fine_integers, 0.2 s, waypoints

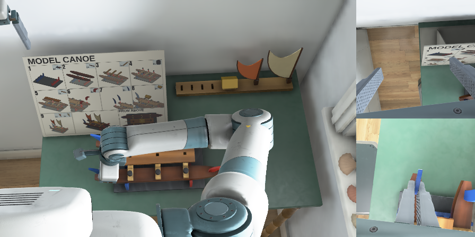R 396 7 103, 3 27 -96, 99 -10 0, 5. L 711 218 359, 0 0 -100, 0 -100 0, 128. Base. Camera -23 -158 1362, 41 -6 -91, -15 -99 0
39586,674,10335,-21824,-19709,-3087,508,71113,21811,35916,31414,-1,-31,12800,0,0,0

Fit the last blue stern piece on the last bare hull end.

39579,725,9712,-21841,-19709,-3123,40,71122,21824,35906,31428,-2,-32,12800,2,-6,-4
